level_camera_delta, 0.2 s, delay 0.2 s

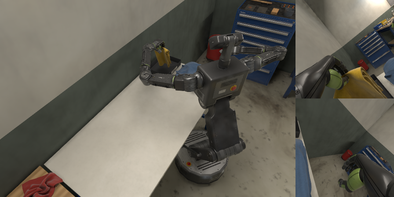R 614 1095 1500, -1 98 21, -3 -21 98, 31, tips 15 24 124, 21 70 125, 4 70 125, -13 71 122, -28 73 109. L 75 996 1548, 35 81 47, -49 59 -65, 6, tips 15 -38 123, 21 -60 125, 4 -59 125, -13 -55 121, -28 -57 110. Base. Camera 1294, -4 73 69, 100 6 0

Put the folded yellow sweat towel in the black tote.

R496497496500500500501t500501500i500500500m500500500r500500500l500500500 L496499496500500500494t502487496i500508497m500505498r500500500l500499500 B500500499
